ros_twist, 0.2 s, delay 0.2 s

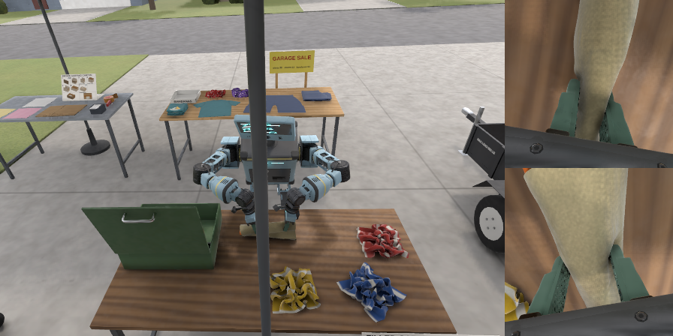R 578 -69 108, 1 25 -97, -100 -2 -1, 42. L 572 81 108, 1 -23 -97, -100 1 -1, 19. Base. Camera 1729 17 1265, -83 -6 -56, -5 100 -5

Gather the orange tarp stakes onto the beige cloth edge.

right_twist: {linear: {x: -0.218, y: -0.004, z: -0.110}, angular: {x: -0.02, y: -0.01, z: -0.01}}
right_gripper: {position: 0.031}
left_twist: {linear: {x: -0.219, y: -0.002, z: -0.109}, angular: {x: 0.00, y: 0.00, z: 0.00}}
left_gripper: {position: 0.010}
cmd_vel: {linear: {x: 0.000, y: 0.000}, angular: {z: 0.00}}
